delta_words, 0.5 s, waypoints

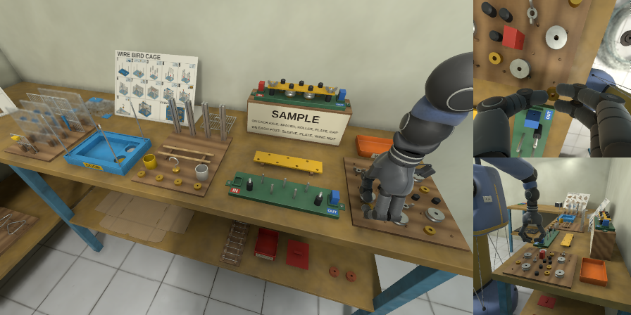R 359 494 349, -1 100 1, -11 1 -99, 11, tips 0 -18 158, 15 15 160, -15 15 160. Camera 544, 0 67 75, 100 1 0

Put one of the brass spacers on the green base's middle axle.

R left 98 up 51 away 51 cw 5 close 11t500507496i500494497m500494498
